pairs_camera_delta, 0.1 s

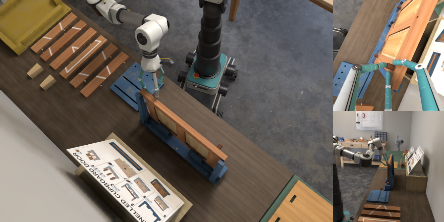R -53 -78 1277, 5 70 71, -71 53 -47, 24, tips 0 -12 200, 19 9 201, -19 10 201. Base. Camera 2255, -8 -36 -93

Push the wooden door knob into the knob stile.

position x=+4 y=-5 z=-1 grip=-1 thumb thumb_x=+0 thumb_y=+2 thumb_z=+0 index index_x=+1 index_y=+0 index_z=+0 middle middle_x=+0 middle_y=+2 middle_z=-1
